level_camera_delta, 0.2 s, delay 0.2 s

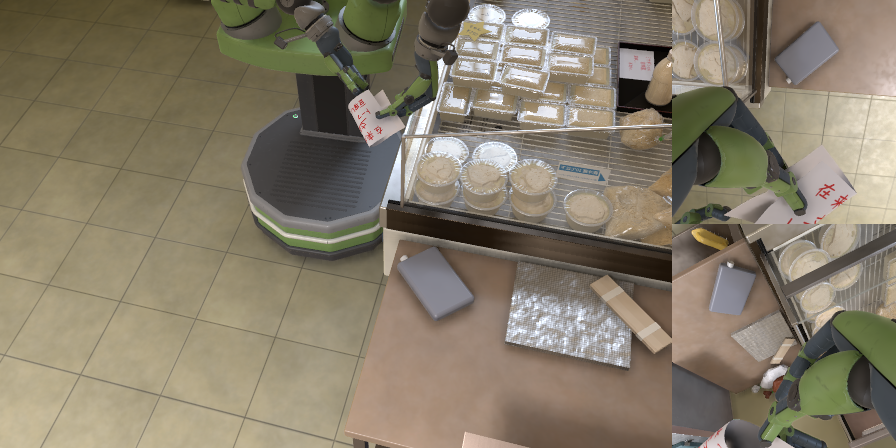R -12 1034 1167, 44 15 -88, 42 84 35, 10, tips 17 21 147, 15 61 144, 6 32 78. L 42 1026 1084, -79 53 -31, -50 -85 -19, 0, tips 16 -27 146, 15 -42 145, 7 -36 72. Camera 2183, -5 79 62, 100 6 0

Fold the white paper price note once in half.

R499499498499500504498t499501499i500499500m500501503 L500500500t499485499i504516492m500500496
